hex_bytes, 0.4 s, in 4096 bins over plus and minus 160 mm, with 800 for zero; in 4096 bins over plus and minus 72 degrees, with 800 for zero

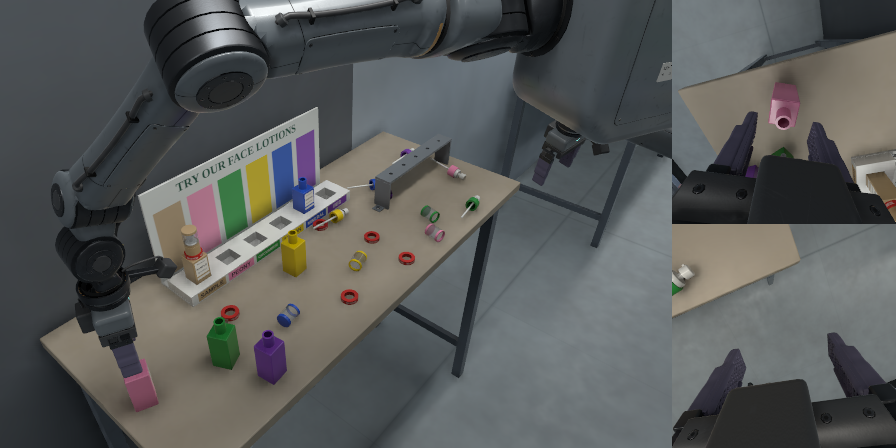R 515 678 1106, -2 98 20, 78 -11 61, 94. L -326 666 550, 0 100 1, -42 -1 91, 58. Base. Camera 1611, 0 60 80, 100 0 0

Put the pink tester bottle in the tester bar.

80080080080080080000080380082780C8017FE61B800800800
